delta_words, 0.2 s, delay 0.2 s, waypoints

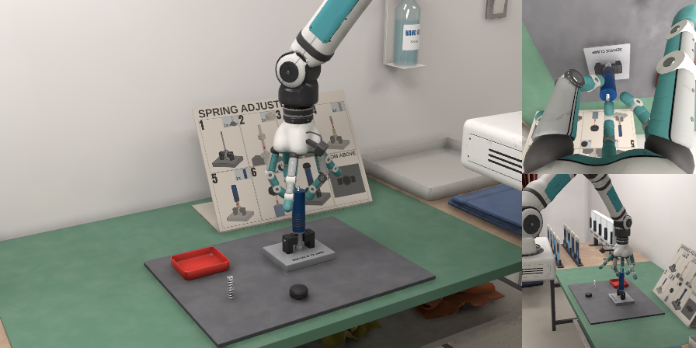R 66 499 1327, 0 100 0, -86 0 51, 37, tips 0 -25 146, 109 -36 133, 16 22 146, -16 22 146, -112 -36 130. Camera 1417, -1 33 94, 100 2 0

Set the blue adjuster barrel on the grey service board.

R right 1 down 5 tipaway 0 close 1t500499500i504499496m500500501r501499501l499499498
